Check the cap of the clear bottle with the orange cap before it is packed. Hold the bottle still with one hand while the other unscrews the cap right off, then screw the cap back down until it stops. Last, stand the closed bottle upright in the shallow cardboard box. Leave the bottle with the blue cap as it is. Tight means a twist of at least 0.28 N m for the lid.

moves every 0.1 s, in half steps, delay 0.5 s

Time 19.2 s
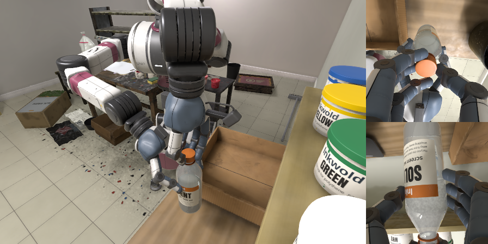C535 R500590325569555453557500582054t500462645i523529647m500534647r477532647e403553408 L500569323500600500446500416024t500520644i523492646m500478646r477504641e498498402

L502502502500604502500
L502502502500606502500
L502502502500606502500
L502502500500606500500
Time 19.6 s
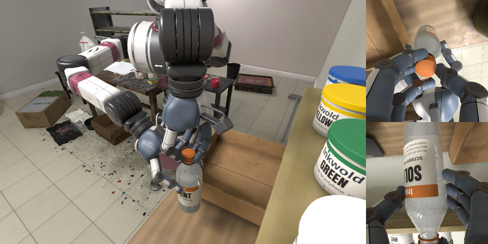C535 R500590325569555453557500582054t500462645i523529647m500534647r477532647e403553408 L501570324501600500416501445023t500519644i523492646m500478646r477508640e500497402

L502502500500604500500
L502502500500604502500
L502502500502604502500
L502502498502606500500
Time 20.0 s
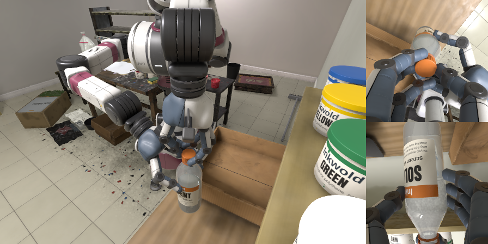C535 R500590325569555453557500582054t500462645i523529647m500534647r477532647e403553408 L501570324500600500402500518023t500519644i523492646m500478646r477508640e507493401

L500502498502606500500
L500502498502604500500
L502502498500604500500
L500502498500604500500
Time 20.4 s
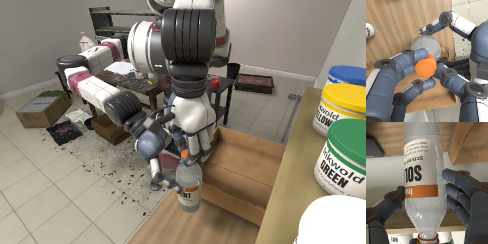C535 R500590325569555453557500582054t500462645i523529647m500534647r477532647e403553408 L502570324500600499442501581023t500519644i523492646m500478646r477508640e514491400

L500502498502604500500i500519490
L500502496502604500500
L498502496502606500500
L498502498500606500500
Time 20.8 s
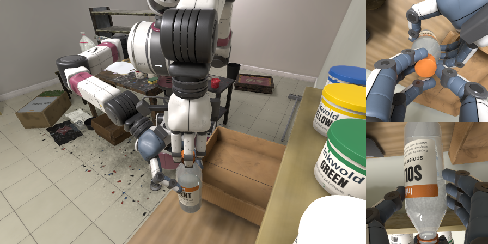C535 R500590325569555453557499582054t500462645i523529647m500534647r477532647e403553408 L502570323501600500515500599023t500519644i523492646m500478646r477508640e522491398

L498502500500604500500
L498502500500604500500
L496502498500604500500
L496502500500602500500
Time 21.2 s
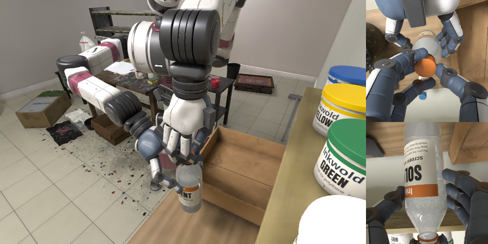C535 R500590325569555453557499582054t500462645i523529647m500534647r477532647e403553408 L502570323500600500580500560023t500519644i523492646m500478646r477508640e530492395

L498502500500594500500
L498502502500584500500
L498502502500570500500
L498502502500558500500
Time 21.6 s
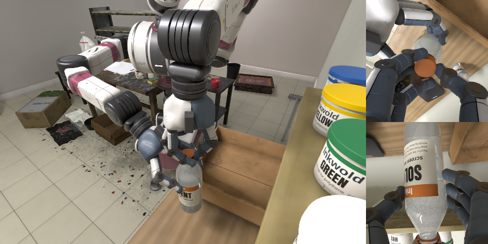C535 R500590325569555453557500582054t500462645i523529647m500534647r477532647e403553408 L501570322500600500599500487023t500519644i523492646m500477646r477508640e536495392

Ri500490497 L500502502500544500500t500476488i500515492m500525490
L500502500500534500500t500477489i500510495m500527489
L500502500500520498500i500502500m500533487r500501499
Li500496504m500534486
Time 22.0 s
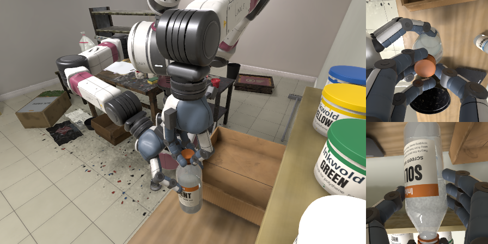C535 R500590325569555452557500582054t500462644i523530647m500534647r477532647e403553408 L501570322500600500571500429024t500518644i523494646m500476647r477508640e541498390

hold
Lt500479490i500494504
Lt500484493i500496503m500523493
Lt500494498i500499501m500510498
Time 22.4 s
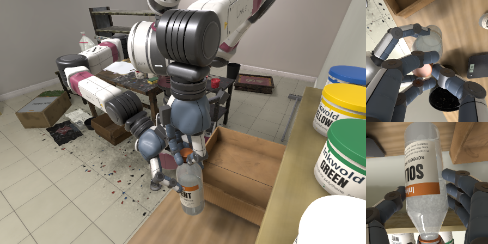C535 R500590325568555452558500582054t500463644i523529647m500534647r477533647e403553408 L501570322500600500548500412023t500514642i523507639m500473647r477508640e543499389

L500500502t500501500i500499500m500499500r500499500
Lt500502500i500498500m500498500r500497501
Lt500503500i500496500m500497500r500496501
Lt500504500i500495501m500497500r500495501
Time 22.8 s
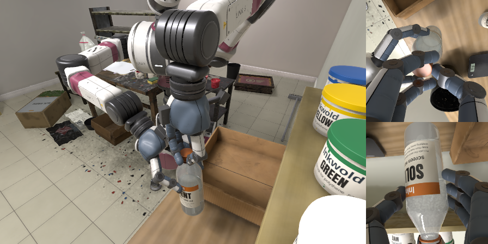C535 R500590325568555452558500582054t500463644i523529647m500534647r477533647e403553408 L501570322500600500547500412023t500514642i523507640m500473647r477509639e543499389

L498498500t500515501i500477504m500489499r500478504
L498486500t500523502i500457506m500483499r500464506
L500470502t500519502i500455505m500488499r500469506
L501448508t500511501i500462502m500496499r500476503
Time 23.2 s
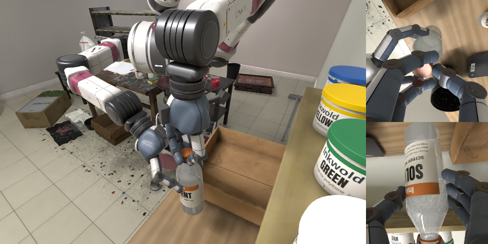C535 R500590325569555452557500582054t500463644i523529647m500534647r477533647e403553408 L501570322500600500547499411028t500516643i523506640m500470648r477507639e543499389

R502498504 L505436516i500485500m500503499r500486501
R511498517 L508436531i500500501m500506500
R522498534500500502500 L511444541t500501500i500507501m500506500
R537498553502500504500t500525495m500483496r500482495e502472500 L511456539502500500500r500498500
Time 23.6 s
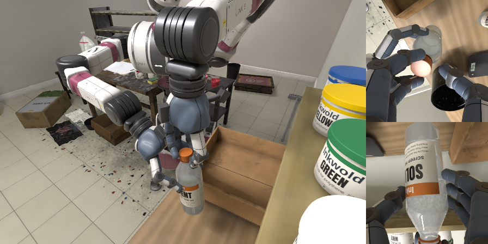C535 R500590325569555453557500582054t500463644i523529646m500534647r477533647e403553408 L501568322500600500546500411055t500531645i523480645m500458647r477483645e543499389

R546498565 L508470529
R551498576504498504500 L503488514
R555498582504498504500e516468499
R559498584504498504500e520480497
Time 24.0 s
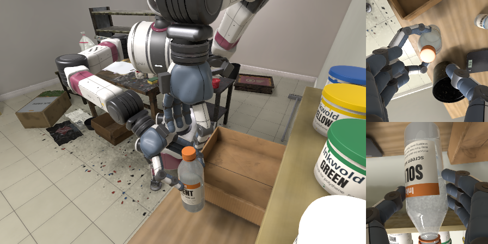C535 R502590327569555453557500582054t500463644i523529646m500534647r477532647e403552408 L502556327500600499546499411061t500538645i523458646m500459647r477465646e544494394

R557500584504498504500e524490496
R555514580
R549530571502500502500 L500498502
R535558552502500502500
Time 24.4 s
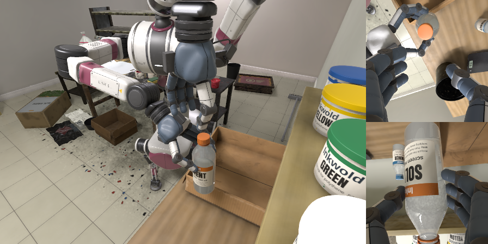C535 R512590341567558454556500583054t500462645i523528646m500534646r477532647e404545408 L503550332500600500546500411058t500538645i523463646m500462647r477464646e547489398

R520580529502498502500e518560497
R507582513
R502570504
R500548502
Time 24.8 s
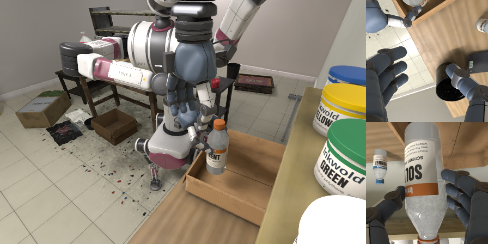C535 R524592359566561456556500583054t500462645i523528646m500534646r477532647e409543407 L503550332500600500546500411058t500538645i523463646m500462647r477464646e547490398

R500534502
R498524500
R498518500 L500500500
R498510500
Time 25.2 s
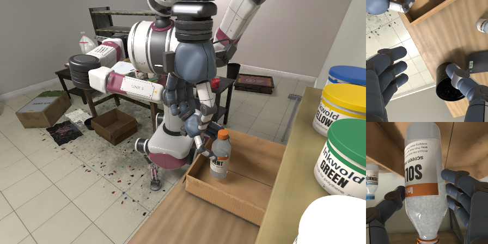C535 R528608364565562457555500583054t500462645i523528646m500534646r477532647e414553406 L503550332500600500546500411058t500538645i523463646m500462647r477464646e547489398

hold
hold
R500502500t500514498i500496499m500492499r500491498
Rt500501500i500500501m500500501r500500501
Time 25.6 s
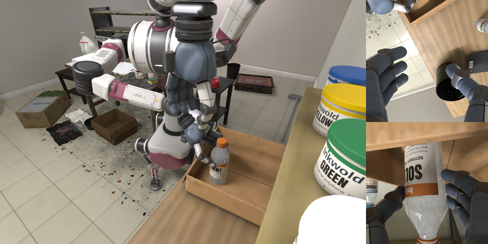C535 R528615365566562457555500584054t500462645i523528646m500534646r477532647e414559407 L503550332500600500546500411058t500538645i523463646m500462647r477464646e547489398

Rt500499500i500502500m500502500r500502500
Rt500498500i500503500m500503500r500502500
Rt500497500i500504500m500503500r500503500
R500500500t500492500i500512500m500507500r500510500
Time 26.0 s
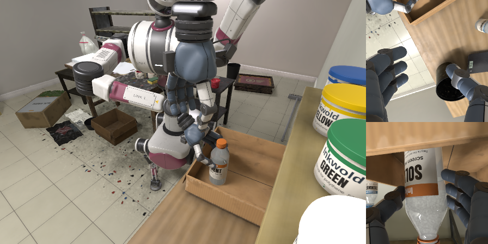C535 R528616365566562457555500584054t500462645i523528646m500533646r477532647e414560407 L503550332500600500546500411058t500538645i523463646m500462647r477464646e547489398

Rt500483499i500520500m500515499r500518499
R500496500t500479500i500525500m500521500r500523499
R494488504t500485500i500519500
R487474507t500492500
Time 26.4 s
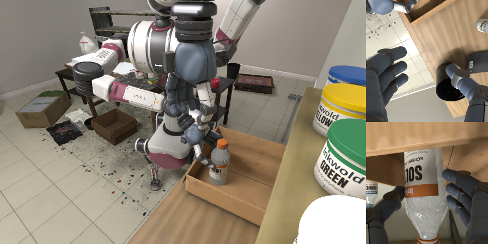C535 R528616365565562457555500584059t500459645i523531646m500536647r477535647e414560407 L503550332500600500546500411058t500538645i523463646m500462647r477464646e547489398

R479458513r500503500
R473446518e466468502
R468434522
R464428524
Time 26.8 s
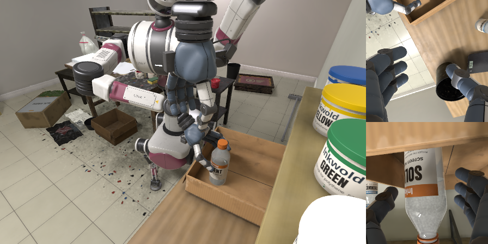C535 R527616365565562457555500584092t500443645i523552647m500553647r477554647e414560407 L503550332500600500546500411058t500538645i523463646m500462647r477464646e547489398

R466428524
R468434522
R475448516e471466510
R481464511
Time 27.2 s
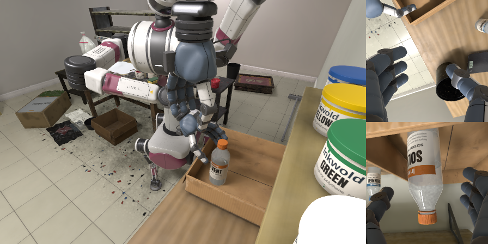C535 R523606368565562457555500583102t500439645i523559647m500559647r477560647e409554407 L503550332500600500546500411058t500538645i523463646m500462647r477464646e547489398

R492480505
hold
R500500500
hold
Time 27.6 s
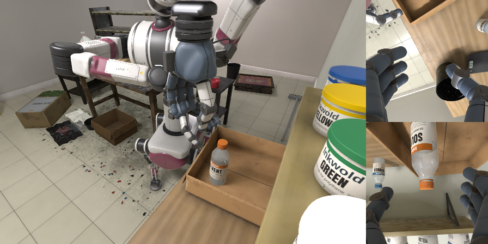C535 R515591373565562456555500583102t500439645i523559647m500559647r477560647e400543409 L503550332500600500546500411058t500538645i523463646m500462647r477464646e547489398

hold
hold
hold
hold
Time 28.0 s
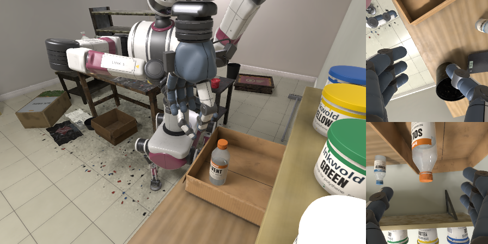C535 R514588374565562457555500584102t500439645i523559647m500559647r477560647e398540410 L503550332500600500546500411058t500538645i523463646m500462647r477464646e547489398

hold
hold
hold
hold
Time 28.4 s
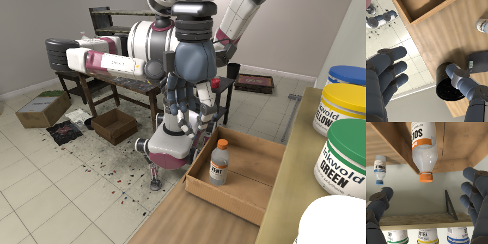C535 R514588374565562457555500584102t500439645i523559647m500559647r477560647e398540410 L503550332500600500546500411058t500538645i523463646m500462647r477464646e547489398

hold
hold
hold
hold
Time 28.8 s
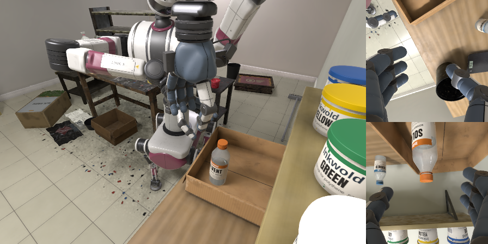C535 R514588374565562457555500584102t500439645i523559647m500559647r477560647e398540410 L503550332500600500546500411058t500538645i523463646m500462647r477464646e547489398

hold
hold
hold
hold
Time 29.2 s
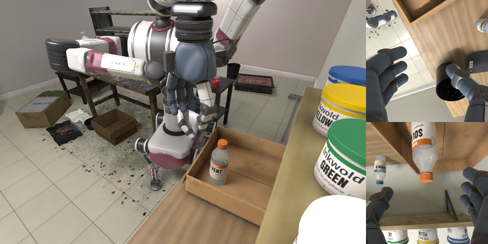C535 R514588374565562457555500584102t500439645i523559647m500559647r477560647e398540410 L503550332500600500546500411058t500538645i523463646m500462647r477464646e547489398

hold
hold
hold
hold
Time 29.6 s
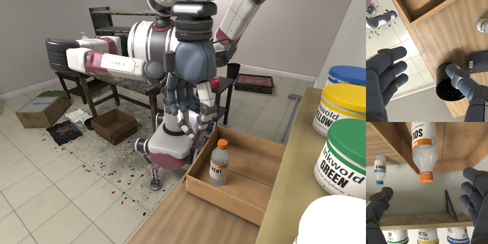C535 R514588374565562457555500584102t500439645i523559647m500559647r477560647e398540410 L503550332500600500546500411058t500538645i523463646m500462647r477464646e547489398

done
